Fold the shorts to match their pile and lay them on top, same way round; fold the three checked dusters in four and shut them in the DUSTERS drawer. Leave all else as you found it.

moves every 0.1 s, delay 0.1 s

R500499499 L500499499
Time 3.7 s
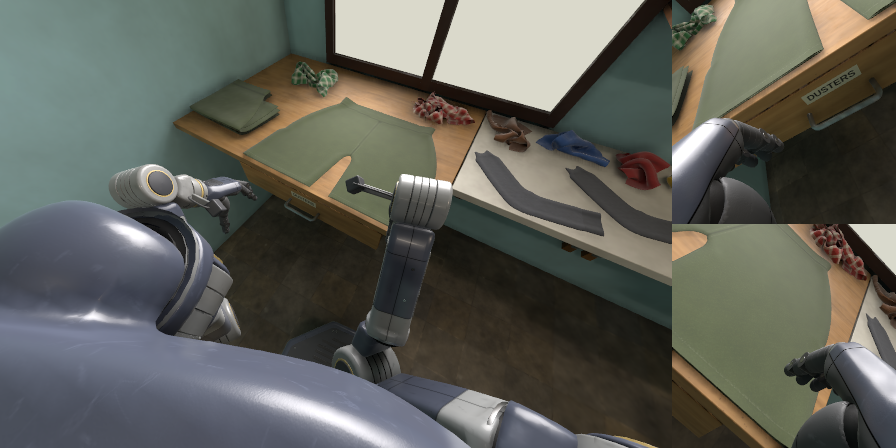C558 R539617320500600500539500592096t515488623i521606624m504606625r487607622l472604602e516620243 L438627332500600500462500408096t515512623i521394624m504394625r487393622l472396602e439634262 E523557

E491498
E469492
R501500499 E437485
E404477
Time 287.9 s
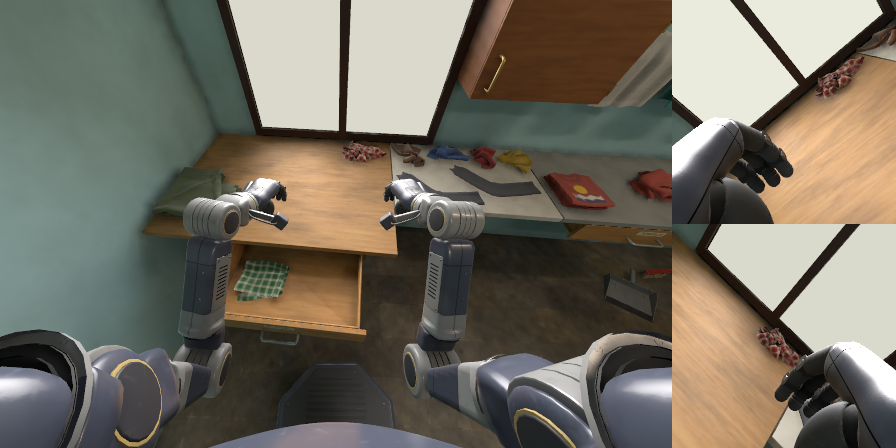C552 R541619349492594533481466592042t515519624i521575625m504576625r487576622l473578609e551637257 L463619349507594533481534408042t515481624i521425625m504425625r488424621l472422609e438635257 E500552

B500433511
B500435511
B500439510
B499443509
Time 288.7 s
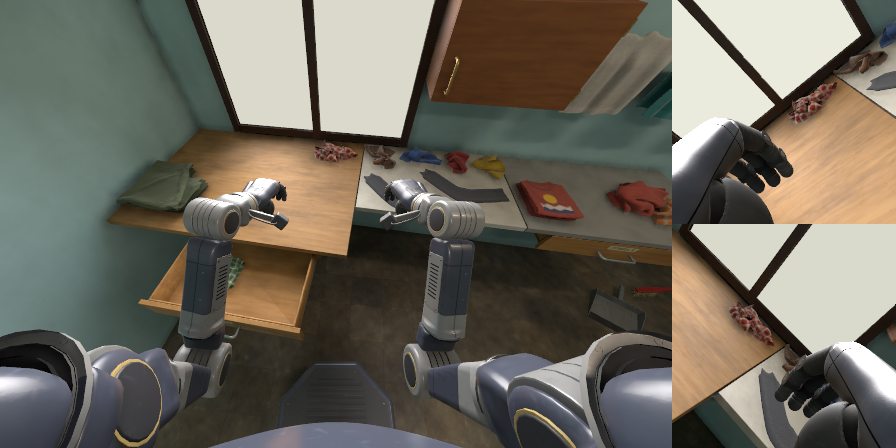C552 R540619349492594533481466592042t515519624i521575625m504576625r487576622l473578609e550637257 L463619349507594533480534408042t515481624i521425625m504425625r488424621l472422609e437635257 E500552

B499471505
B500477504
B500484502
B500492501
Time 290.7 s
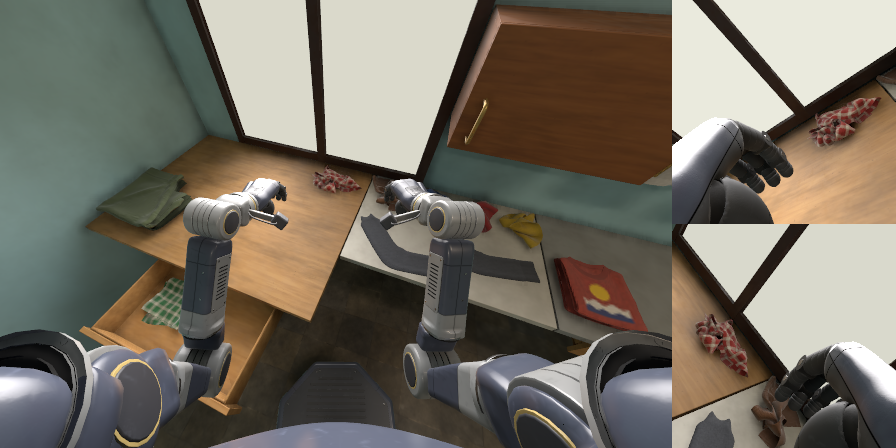C552 R540619349492594533481466592042t515519624i521575625m504576625r487576622l473578609e550637256 L463619349507594533481534408042t515481624i521425625m504425625r488424621l472422609e437635256 E500552

B541478518
B535482515
B528485512
B520489509
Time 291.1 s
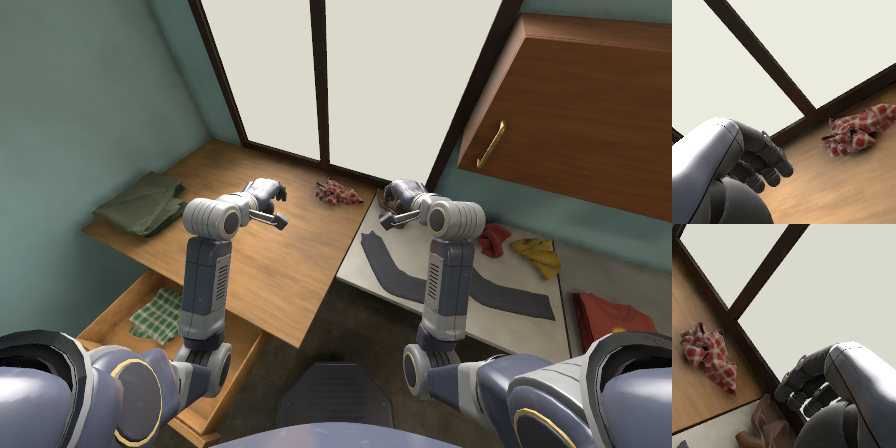C553 R540619349492594533481466592042t515519624i521575625m504576625r487576622l473578609e550637256 L463619348507594533480534408042t515481624i521425625m504425625r488424621l472422609e437635256 E500552

B512493505
hold
hold
hold
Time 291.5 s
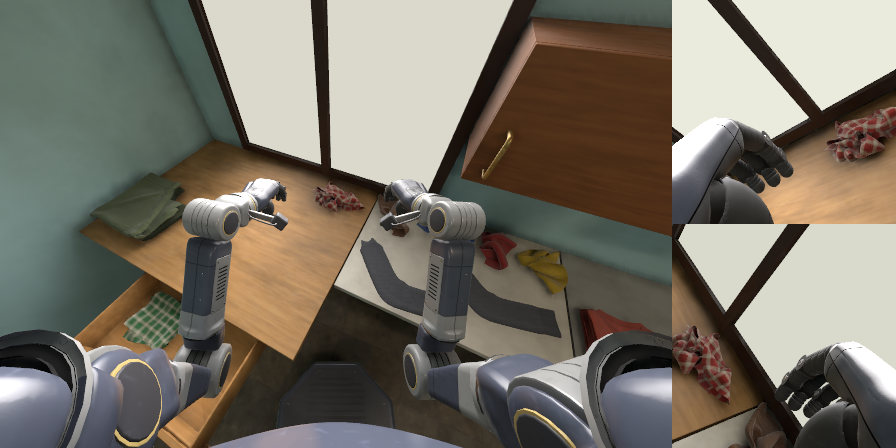C553 R540619348492594533481466592042t515519624i521575625m504576625r487576622l473578609e550637256 L463619348507594533481534408042t515481624i521425625m504425625r488424621l472422609e437635256 E500552

hold
hold
hold
hold
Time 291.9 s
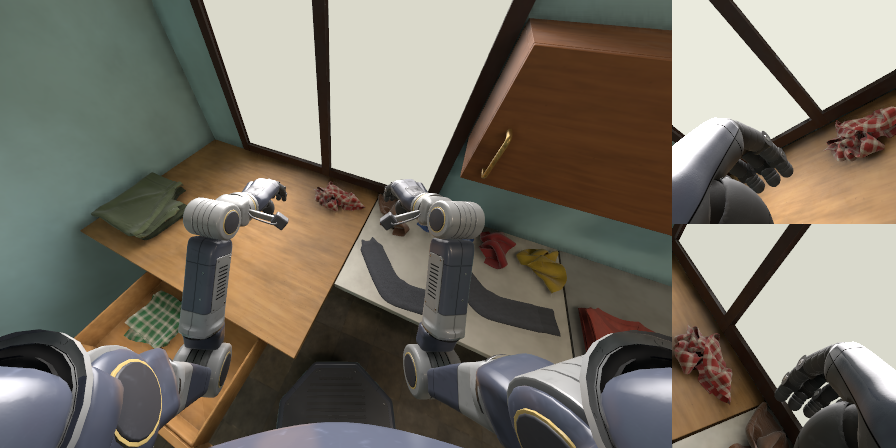C552 R541619349492594533481466592042t515519624i521575625m504576625r487576622l473578609e551637257 L463619349507594533481534408042t515481624i521425625m504425625r488424621l472422609e438635257 E500552

hold
hold
hold
L500500499
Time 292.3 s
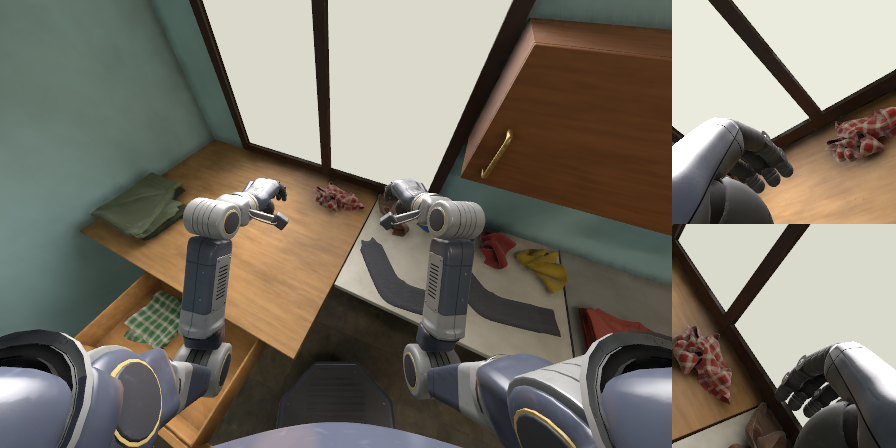C552 R541619349492594533481466592042t515519624i521575625m504576625r487576622l473578609e551637257 L463619349507594533481534408042t515481624i521425625m504425625r488424621l472422609e438635257 E500552

R500505499e500505501 L500504499e500505501
R500512499e500512501 L500512499e500512501
R500519499e500518500 L501519499e500518500
R501523499e501521497 L500524499e501521497
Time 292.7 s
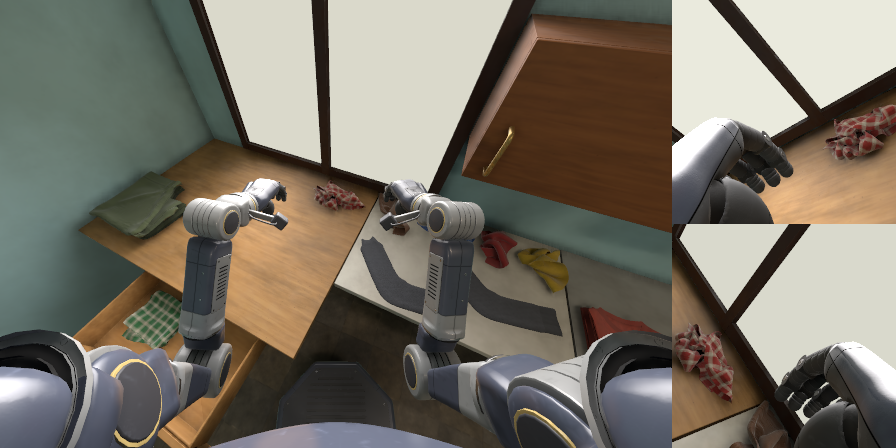C552 R541619349492594533481466592042t515519624i521575625m504576625r487576622l473578609e551637257 L463619349507594533481534408042t515481624i521425625m504425625r488424621l472422609e438636257 E500552

R501525499e501521497 L500525499e502522496
R500521499e500520500 L500521499e500520500
R500519499e499520501 L500519499e499520501
R500518499e500520501 L500519499e500520502
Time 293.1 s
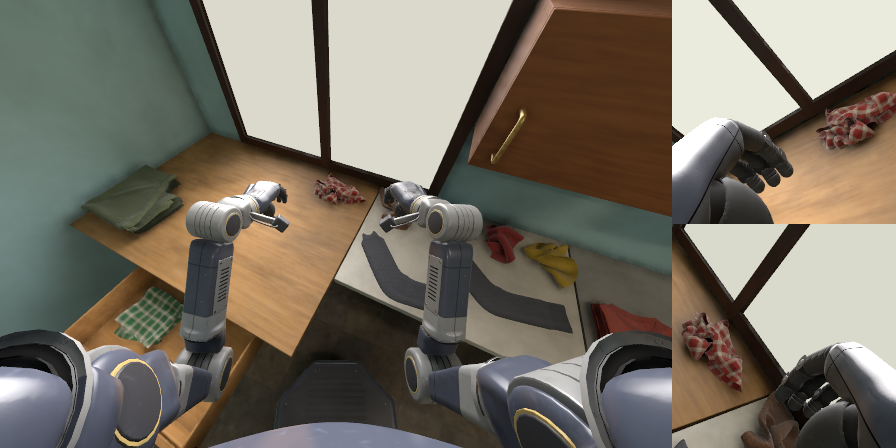C552 R541621349492594533481466592042t515519624i521575625m504576625r487576622l473578609e551637255 L463621349507594533481534408042t515481624i521425625m504425625r488424621l472422609e438636255 E500552

R500519499e500520501 L501519499e500520501
R500519499e500520501 L501519499e499520501
R500516499e499519504 L500516499e498519504
R500509499e498515507 L500509499e497514507
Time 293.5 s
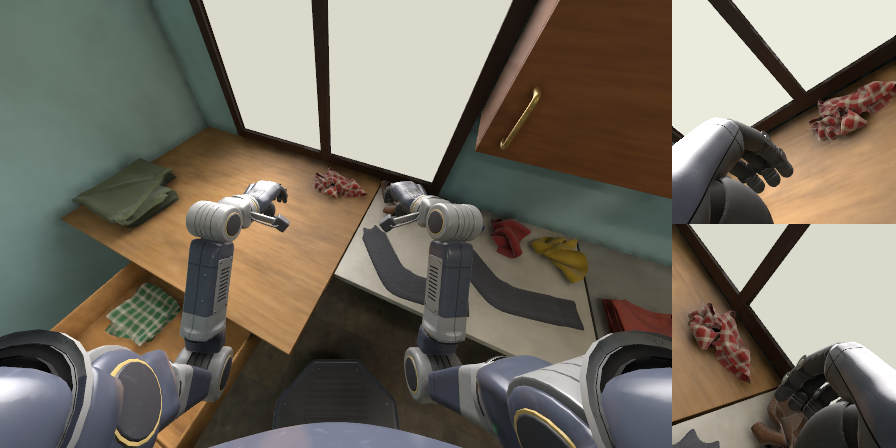C552 R541621349492594533481466592042t515519624i521575625m504576625r487576622l473578609e551637256 L463621349507594533481534408042t515481624i521425625m504425625r488424621l472422609e438636255 E500552

L500502499
hold
hold
hold
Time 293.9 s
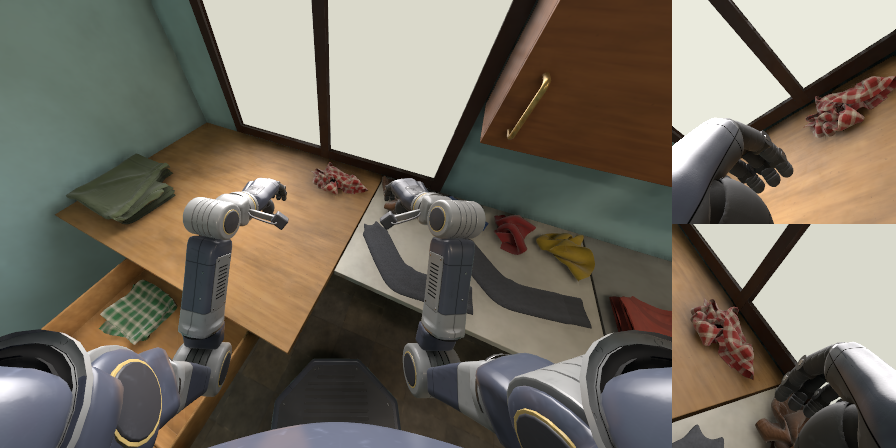C552 R541619349492594533481466592042t515519624i521575625m504576625r487576622l473578609e550637257 L463619349507594533481534408042t515481624i521425625m504425625r488424621l472422609e437635257 E500552

hold
R499503506500501500500t500499500i500501500m500501500r500501500l500501500 L498500504500502500500
R497506514499503500500 L496500509500504500500
R495508521498505500500 L494501513500505500500
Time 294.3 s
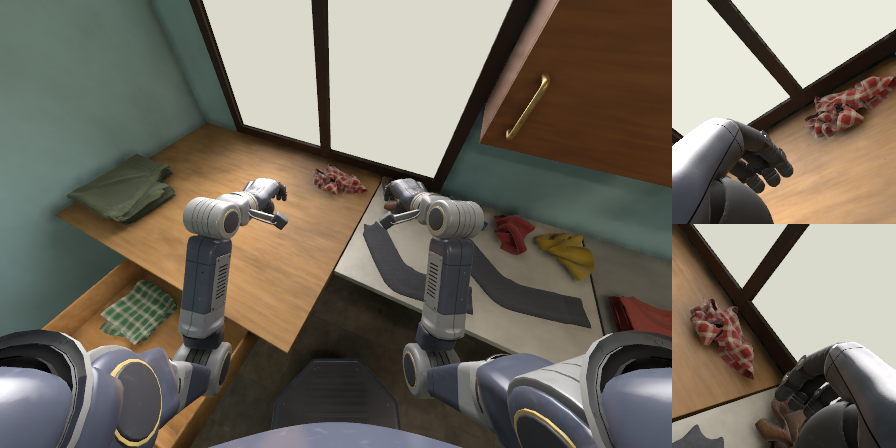C552 R540619351493594533481466592042t515519624i521575625m504576625r487576622l473578609e550637258 L463619350508594533479534408042t515481624i521425625m504425625r488424621l472422609e437635258 E500552

R494510527498506500500 L493501517500507500500
R493511529498506500500 L492501519500508500500
R493511530498506500500 L492501519501507500500
R494511529499506500500 L492501518501507500500
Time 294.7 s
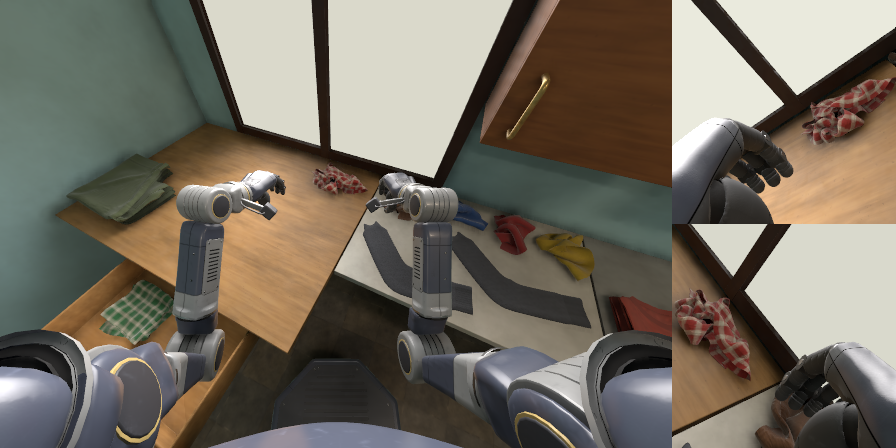C552 R538624362495595530489469595043t515518624i521576625m504577625r487577622l473579609e548634264 L460619357511594532470534411042t515481624i521425625m504425625r488424621l472422609e433633263 E500552

R494511529499506500500 L492500518500508500500
R494511529498506499500 L492501519500508500500
R494511529498506499500 L492501519501507500500
R494511529499506500500 L493501519501507500500
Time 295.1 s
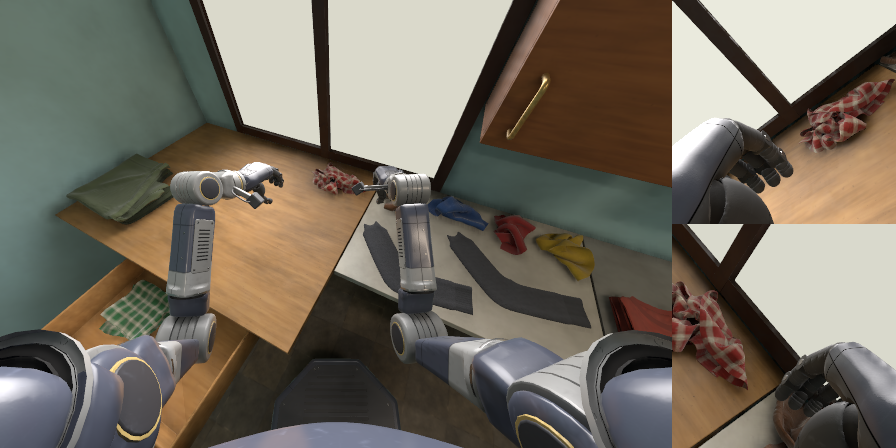C552 R535629375499596527498473596043t515518624i521576625m504577625r487577622l473579609e545630272 L456620366515594530460534415042t515481624i521425625m504425625r488424621l472422609e429629269 E500552

R494511529499506500500 L493501518500508500500
R494511529498506500500 L493500518500508500500
R493511529498506500500 L492500519501507500500
R493511529499506500500 L493501519501507500500
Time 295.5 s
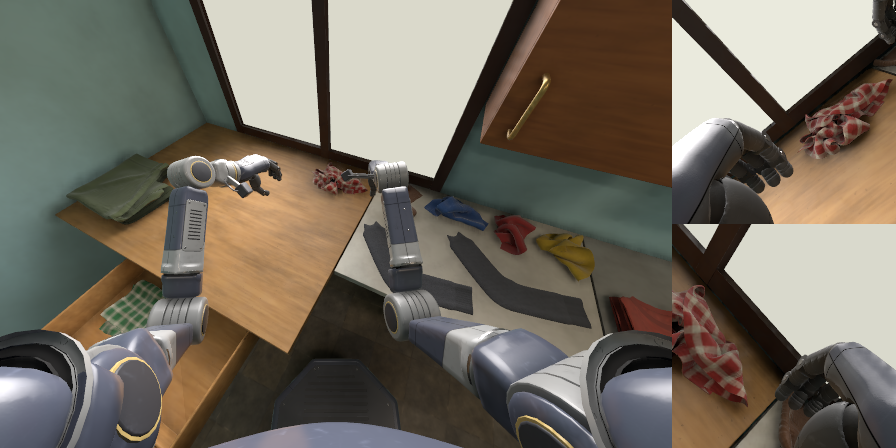C552 R532635389501597524507476597043t515518624i521576625m504577625r487577622l473579609e541624281 L453621374518594529450534420042t515481624i521425625m504425625r488424621l472422609e425623276 E500552

R494510528499506500500 L493501518500508500500
R496508523499505500500 L495500514500506500500
R498505516499503500500 L496500509500504500500
R500502507500502500500 L498499504
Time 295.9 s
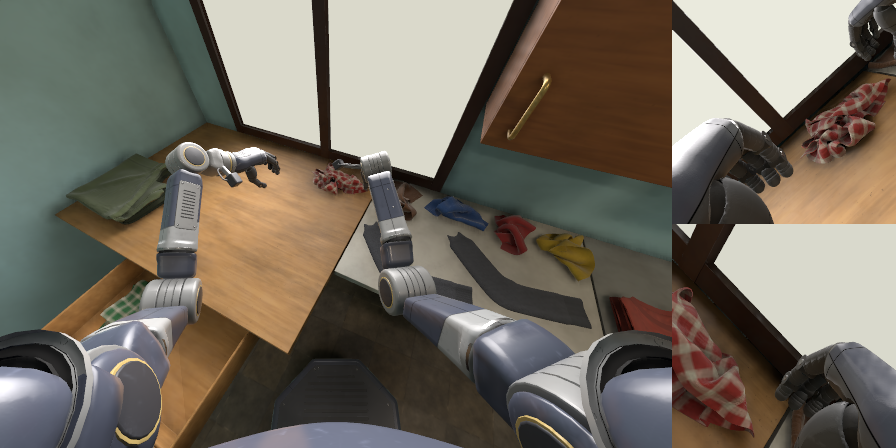C552 R529640401503598521515479597043t515518624i521576625m504577625r487577622l473579609e539616290 L450622382521594526441534426042t515481624i521425625m504425625r488424621l472422609e423617283 E500552

hold
hold
hold
hold
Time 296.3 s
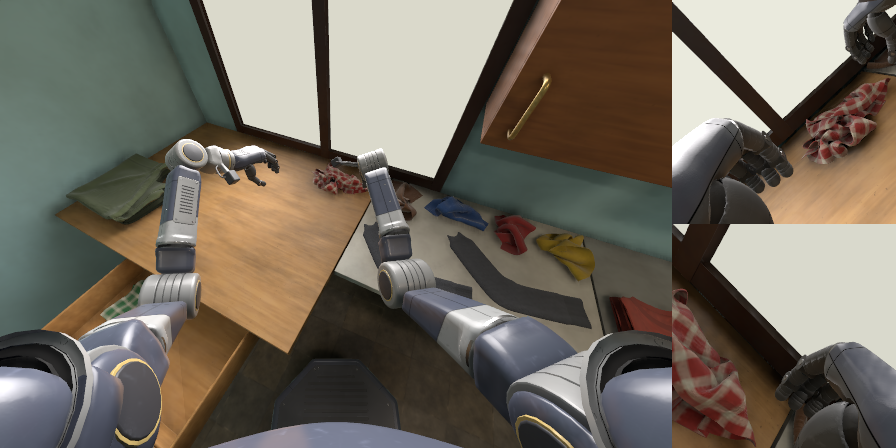C552 R529640403504598520517479596043t515518624i521576625m504577625r487577622l473579609e538614292 L449621384522594526440534427042t515481624i521425625m504425625r488424621l472422609e422616284 E500552

L501500499
L502500499
hold
hold
hold
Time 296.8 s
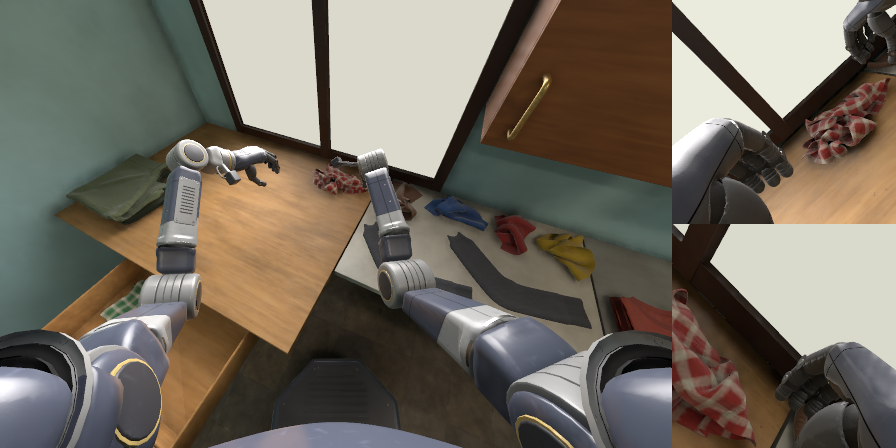C552 R529640403504598521517479596043t515518624i521576625m504577625r487577622l473579609e538614292 L450622384522594526440534427042t515481624i521425625m504425625r488424621l472422609e422616284 E500552

R501503500
R502508502
R502513504
R501516506
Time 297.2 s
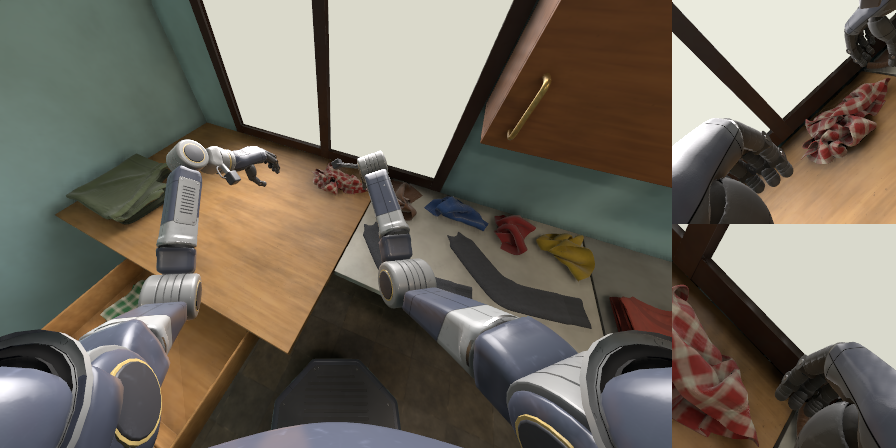C552 R529643404504598520517479596043t515518624i521576625m504577625r487577622l473579609e539614292 L450622384522594526440534427042t515481624i521425625m504425625r488424621l472422609e422616284 E500552

R501517506
R501515504
R501513503 L501499499
R501511502
